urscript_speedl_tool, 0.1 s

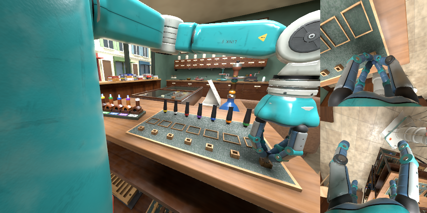R 382 -63 -209, -1 100 0, -53 -1 85, 126, tips 0 -73 123, 72 0 123, 0 72 123, -72 0 123. L 238 162 196, 0 100 -1, 100 0 -9, 8, tips 0 10 124, 12 0 123, 0 -11 124, -12 0 123. Base. Head 58 16. Camera 1065, 0 28 96, 100 0 0

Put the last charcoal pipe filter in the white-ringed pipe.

speedl(in_tool([0.000, 0.000, 0.000, 0.00, 0.00, 0.00]), a=5) # right
rq_move(0) # right
set_thumb([0.000, 0.000, 0.000]) # right
set_index([0.000, 0.000, 0.000]) # right
set_middle([0.000, 0.000, 0.000]) # right
set_ring([0.000, 0.000, 0.000]) # right
speedl(in_tool([0.000, 0.000, 0.000, 0.00, 0.00, 0.00]), a=5) # left
rq_move(255) # left
set_thumb([0.000, -0.014, 0.001]) # left
set_index([-0.010, 0.000, 0.000]) # left
set_middle([0.000, 0.010, 0.001]) # left
set_ring([0.021, 0.000, 0.001]) # left
set_base([0.000, 0.000, 0.00])
set_head([0.00, 0.00])
